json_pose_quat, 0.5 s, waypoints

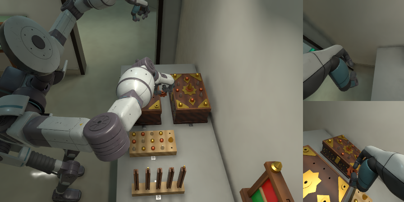R 728 58 220, 1 1 -100, 97 24 1, 6, tips 24 38 134, 27 73 136, 9 55 80. L 623 557 375, -1 0 -100, -77 -64 1, 10, tips 24 -37 133, 26 -79 135, 9 -54 93. Base. Camera 587 -807 1130, 6 66 -74, 100 -6 2
{"right": {"position": [0.728, 0.058, 0.220], "rotation": [0.003, 0.616, 0.788, 0.006], "gripper": 0.006, "thumb": [0.024, 0.038, 0.134], "index": [0.027, 0.073, 0.136], "middle": [0.009, 0.055, 0.080]}, "left": {"position": [0.623, 0.557, 0.375], "rotation": [0.003, 0.906, -0.423, -0.004], "gripper": 0.010, "thumb": [0.024, -0.037, 0.133], "index": [0.026, -0.079, 0.135], "middle": [0.009, -0.054, 0.093]}, "base": [0.000, 0.000, 0.000]}

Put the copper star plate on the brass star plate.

{"right": {"position": [0.642, 0.144, 0.201], "rotation": [-0.001, 0.683, 0.730, 0.005], "gripper": 0.000, "thumb": [0.025, 0.051, 0.128], "index": [0.029, 0.061, 0.129], "middle": [0.009, 0.056, 0.079]}, "left": {"rotation": [0.003, 0.906, -0.423, -0.003], "thumb": [0.024, -0.036, 0.133]}}
